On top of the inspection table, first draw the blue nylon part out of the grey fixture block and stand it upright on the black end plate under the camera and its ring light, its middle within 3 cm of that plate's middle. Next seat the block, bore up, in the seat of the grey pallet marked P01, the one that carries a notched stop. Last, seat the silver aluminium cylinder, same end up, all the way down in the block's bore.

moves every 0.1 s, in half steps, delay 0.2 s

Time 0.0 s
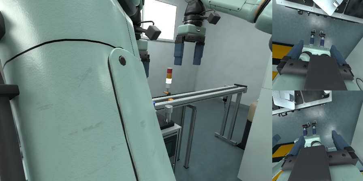C515 R549511380500600500586500551094e593489332 L495527348500600500586500551094e488488276

hold
L503504511504502500500
L510512530508508502500
L518524557514514503500
L528534582521520502496
L532540600528524503500
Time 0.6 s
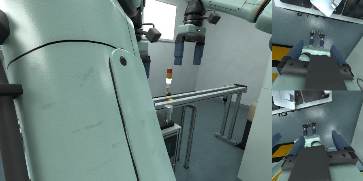C515 R549511380500600500586500551094e593489332 L496528351500600503587499549094e488489277

L533542607531528505500
L534544609531528505500
L536544610531528505497
L537544611532528503500
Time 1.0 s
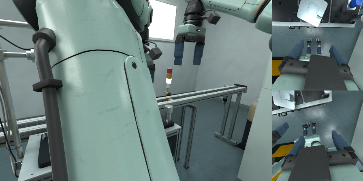C515 R549511380500600500586500551094e593489332 L502535368499598519594494534090e490490283

L537542611532528503500
L536542610532528503500
L537542611534528504497
L537542611534528504500
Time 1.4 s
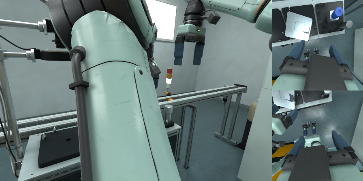C515 R549511380500600500586500551094e593489332 L508543388502593537598492516087e492494292

L537542611532528503500
L538542610532528503500
L538542610532528503497
L538540605531526505500
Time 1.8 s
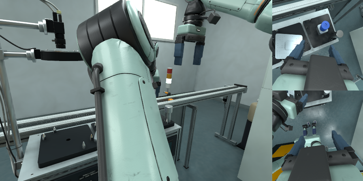C515 R549511380500600500586500551094e593489332 L515550408508584554600493497084e494500302

L534538601531524505500
L529532584527522505500
L521524565520516501500
L514512539513510500500
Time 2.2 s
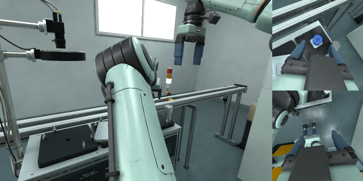C515 R549511380500600500586500551094e593489332 L522558426515573566598498480081e496509313

L506506519
hold
hold
L499502502
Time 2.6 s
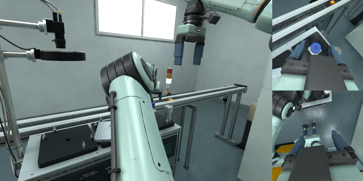C515 R549511380500600500586500551094e593489332 L524560433519568571597500474081e496516319

L500516504
L501532512
L503548517
L502556521
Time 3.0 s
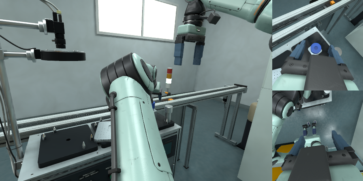C515 R549511380500600500586500551094e593489332 L524562434519568571597500474081e496516319

L502552519
L499540515
L498522508
hold
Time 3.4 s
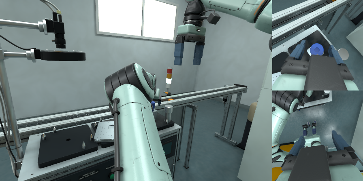C515 R549511380500600500586500551094e593489332 L525571437519568571596500474081e497521323

hold
hold
hold
L502500501500500500460
L502500501500500500460
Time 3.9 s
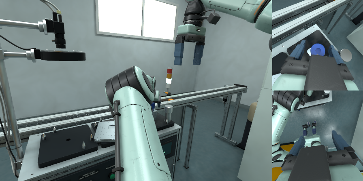C515 R549511380500600500586500551094e593489332 L525573438519568571597500474081e498523324

L500500500500500500460
L500500500500500500460
L498500499500500500490
L500500500500500500490
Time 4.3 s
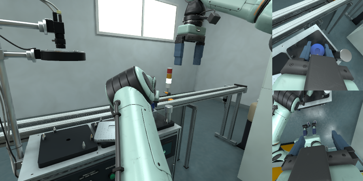C515 R549511380500600500586500551094e593489332 L525573438519568571597500474044e498523324

L500500500500500500490
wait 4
L500478500
L500454500
L500428500
L499418497
L491422491
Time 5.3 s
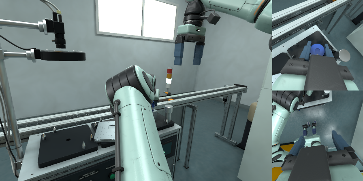C515 R549511380500600500586500551094e593489332 L525570438519568571597500474044e498522323

L479432480500498500500
L450456457500496500500
L428476434500492500500
L410490416500490500500
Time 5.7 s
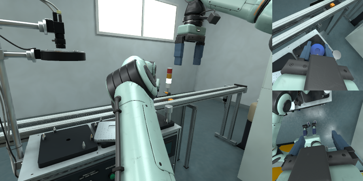C515 R549511380500600500586500551094e593489332 L523556436519568571597500474044e498519321

L405496409500490500500
L403498408497490501500
L403500410497490501500
L401502413498490499500
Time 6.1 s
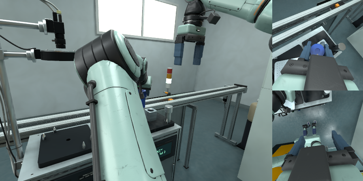C515 R549511380500600500586500551094e593489332 L509553423515568572598500480044e488506307

L398506418500490500500
L395510424500490500500
L392512429500490500500
L390516434498490499500
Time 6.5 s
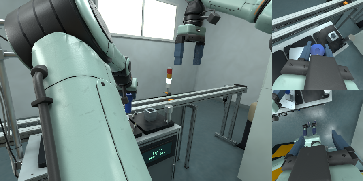C515 R549511380500600500586500551094e593489332 L491553407511568573599500486044e479499291

L385520439498490499500
L382526446500490500500
L380528450500490500500
L378530453499490502500
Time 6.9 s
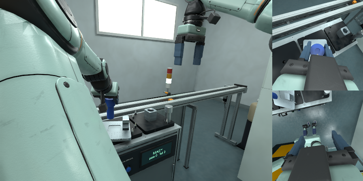C515 R549511380500600500586500551094e593489332 L471556395506568573600500492044e473497280

L380530454499490502500
L385532457500490500500
L394534461500490500500
L416538475
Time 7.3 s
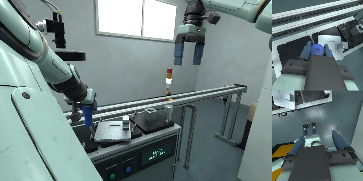C515 R549511380500600500586500551094e593489332 L449561386501568573600500498044e467498274

L442540490500496500500
L467542503
L480538508
L490526506
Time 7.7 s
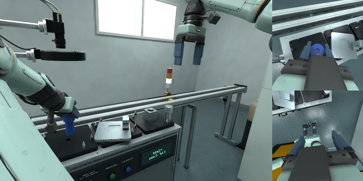C515 R549511380500600500586500551094e593489332 L433568381498568573600500503044e460503273

hold
hold
hold
L502506501
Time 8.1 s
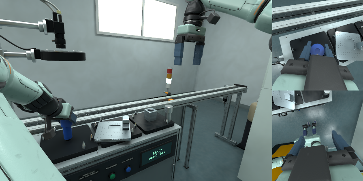C515 R549511380500600500586500551094e593489332 L430573382498568573600500503044e458506274

L502512501502500501500
L502518501
L500516500
L499510502
hold
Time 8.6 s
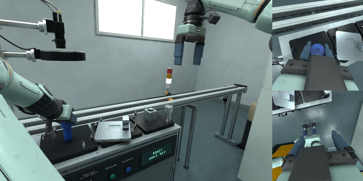C515 R549511380500600500586500551094e593489332 L431575382497568573600500503044e457507274

hold
L500504500
hold
L500500500
hold
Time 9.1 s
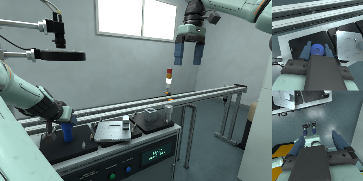C515 R549511380500600500586500551094e593489332 L431576382497568574600500503044e457507275

hold
hold
L500500500500500500526
hold
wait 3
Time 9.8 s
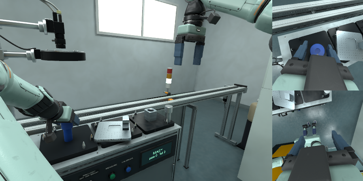C515 R549511380500600500586500551094e593489332 L431576382497568574600500503070e457507275

hold
R494514512502500501500 L500494487500500500508
R487532525504500502500 L502486470500500500524
R479554545507500504500 L501474446
R472570560509500505500 L499464428
R466582570510500507500 L495456414
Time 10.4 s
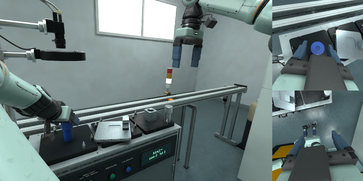C515 R548515383500600501586500551094e593489332 L431574379497568574600500503070e457506273

R464588574510500507497 L493454409
R463590576512500508500 L491458412
R463590577512500506500 L493464422
R464590578512500506500 L493472440
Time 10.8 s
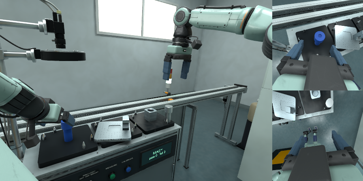C515 R542529395496600507586500551091e591491336 L430566364497568574600500504094e463498261

R463590577512500506500 L495480457
R463590577512500508500
R463590577512500508500 L500496491
R463590580512500506497 L499500497500500500500
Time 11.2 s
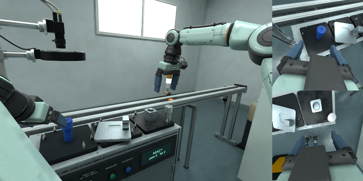C515 R535546409492599514586500551091e587494342 L429562353497568574600500503094e472492256

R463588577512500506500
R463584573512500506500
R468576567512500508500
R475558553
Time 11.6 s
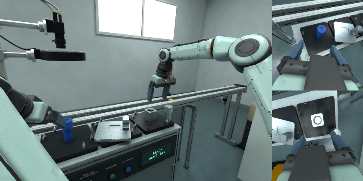C515 R529562423488597520586500551088e582501350 L429561353497568574600500503094e473491256

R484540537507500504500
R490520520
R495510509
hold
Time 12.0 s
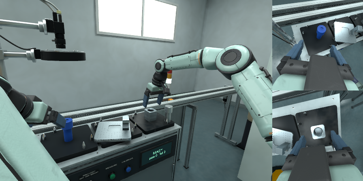C515 R524572432485596525586500551088e577507357 L429561353497568574600501503094e473491256

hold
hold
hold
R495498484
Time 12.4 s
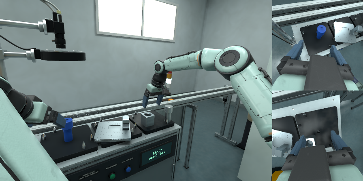C515 R524573432485596525586500551088e577508357 L429561353497568574600501503094e473491256

R491498466500502500500
R483498446500504500500
R480500438500506500500
R482500443
R486500457
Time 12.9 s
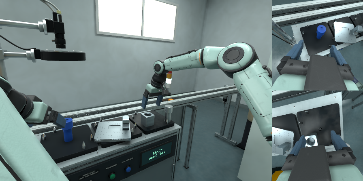C515 R523573427485596526587500550088e578505355 L429561353497568574600500503094e473492256

R494500477
R497500489
hold
hold
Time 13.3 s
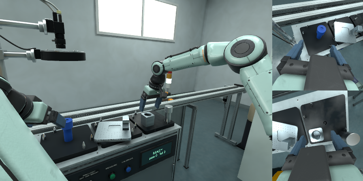C515 R520572419486595526588500548088e579501350 L429561353497568574600500503094e473492256

hold
R497516501
R496532500
R496550500500498500500
R493554501
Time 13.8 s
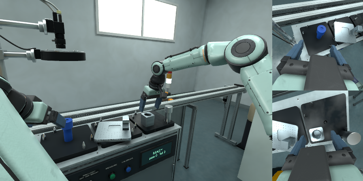C515 R520573419486595526588500548088e579501350 L429561353497568574600501503094e473491256

R494550499500496500500
R494538499
R498522499
hold
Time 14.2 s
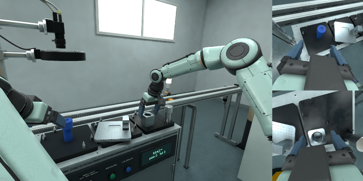C515 R518582419485596526587500549088e577503353 L429561353497568574600501503094e473491256

R500502500
hold
hold
R500500500500500500460
R500500500500500500460
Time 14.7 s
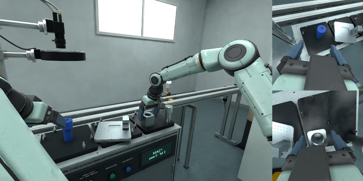C515 R518585419485596526587500550088e577504353 L429561353497568574600501503094e473491256

R500500500500500500460
R500500500500500500490
R500500500500500500490
R500500500500500500490
hold
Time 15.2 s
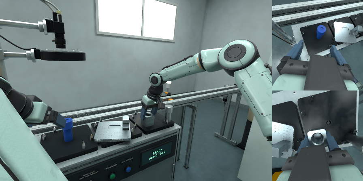C515 R518585419485596526587500550057e577504353 L429561353497568574600500503094e473491256

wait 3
R500478500
R500450500
R497412501
R498390499
R491396495502496501500
R484418492500490500500
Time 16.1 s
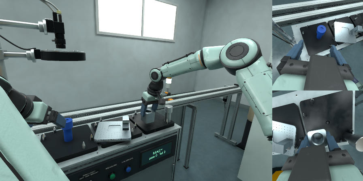C515 R518578419486596525587500550057e577502352 L429561353497568574600500503094e473492256

R469450486500478500500
R460472482500466500500
R449490476500458500500
R446494474500456500500
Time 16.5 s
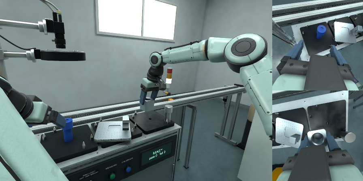C515 R516562417484596525583500555057e577500350 L429561353497568574600501503094e473491256

R442498473500456500500
R442498473502454501500
R442498473501454503500
R443498471499454502500
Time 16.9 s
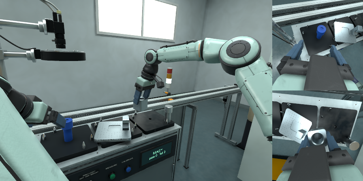C515 R506561413478596519566500575057e574502351 L429561353497568574600501503094e473491256

R445498472500456500500
R445498472500456500500
R443498471500456500500
R445498472500456500500
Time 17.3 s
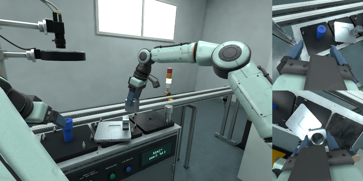C515 R496561408473596512542500591057e570506353 L429561353497568574600501503094e473491256

R445498472500454500500
R447498473502454501500
R450504474502456501500
R458514476500460500500
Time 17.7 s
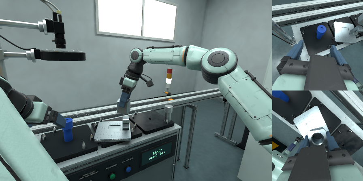C515 R486561403471596504515500599057e562511356 L428561353497568574600501503094e473491256

R468528484500472500500
R479542489
R489554495
R498562499
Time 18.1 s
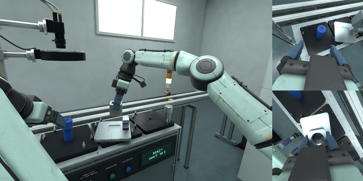C515 R478564399471596497489500599057e555516357 L428561353497568574600501503094e473491256

R500560500
R502550501
R501530498
hold
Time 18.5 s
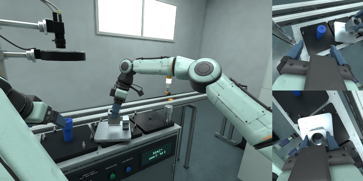C515 R476575398471596497488500599057e556518359 L428561353497568574600500503094e473491256

hold
R502498501
hold
hold
R500504500
